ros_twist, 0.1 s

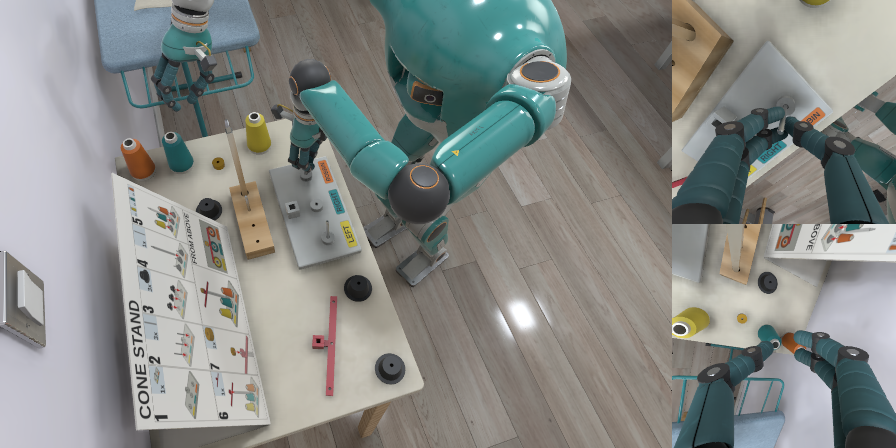R 593 -180 251, 37 4 -93, 93 5 37, 22, tips 0 -20 145, 12 19 146, -12 19 147. L 419 -29 75, 6 -1 -100, -93 -37 -5, 0, tips 0 7 145, 12 -7 147, -12 -2 145. Base. Camera 784 523 964, -31 -38 -87, -79 61 2

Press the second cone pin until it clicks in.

right_twist: {linear: {x: 0.000, y: 0.000, z: 0.000}, angular: {x: 0.00, y: 0.00, z: 0.00}}
right_gripper: {position: 0.023}
right_thumb: {thumb_x: 0.000, thumb_y: 0.000, thumb_z: 0.000}
right_index: {index_x: 0.000, index_y: 0.000, index_z: 0.000}
right_middle: {middle_x: 0.000, middle_y: 0.000, middle_z: 0.000}
left_twist: {linear: {x: 0.000, y: 0.000, z: 0.000}, angular: {x: 0.00, y: 0.00, z: 0.00}}
left_gripper: {position: 0.000}
left_thumb: {thumb_x: 0.000, thumb_y: 0.024, thumb_z: 0.001}
left_index: {index_x: 0.000, index_y: -0.022, index_z: 0.001}
left_middle: {middle_x: 0.000, middle_y: -0.022, middle_z: 0.002}
cmd_vel: {linear: {x: 0.000, y: 0.000}, angular: {z: 0.00}}
